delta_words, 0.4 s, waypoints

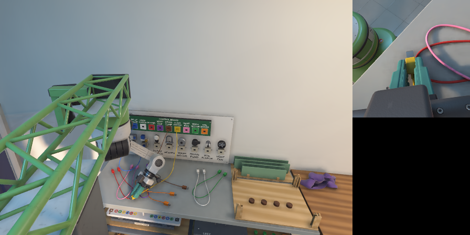R -234 906 932, -56 70 -45, -63 0 78, 15. Base. Camera 930, 0 42 91, 100 0 0

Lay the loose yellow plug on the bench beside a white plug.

R right 79 up 78 away 8 ccw 2 tipleft 1 close 15 B500500500
